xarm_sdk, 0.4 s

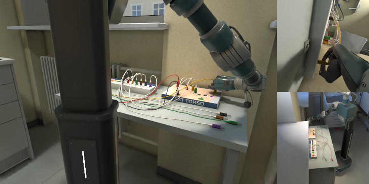R 469 -499 48, 91 9 -41, -4 99 12, 0, tips 15 36 107, 19 56 108, 7 45 63, -10 44 56, -22 42 50. Base. Camera -495 -178 338, 94 10 -32, 11 -99 1
arm.set_servo_cartesian([468.7, -499.1, 48.1, 163.5, 64.4, 167.4])
arm.set_gripper_position(0)
arm.move_thumb(15.2, 35.9, 106.5)
arm.move_index(18.5, 56.2, 108.2)
arm.move_middle(6.8, 45.1, 62.9)
arm.move_ring(-10.2, 43.5, 56.1)
arm.move_little(-22.2, 42.4, 50.3)
base.move(0.0, 0.0, 0.0)

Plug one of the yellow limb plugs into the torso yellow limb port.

arm.set_servo_cartesian([465.2, -498.6, 35.7, 163.8, 64.0, 167.7])
arm.move_thumb(21.5, 60.9, 88.9)
arm.move_index(24.0, 32.9, 90.0)
arm.move_middle(6.8, 44.3, 62.7)
arm.move_ring(-10.7, 43.2, 55.7)
arm.move_little(-21.8, 42.4, 50.2)
base.move(0.0, -0.1, 0.0)
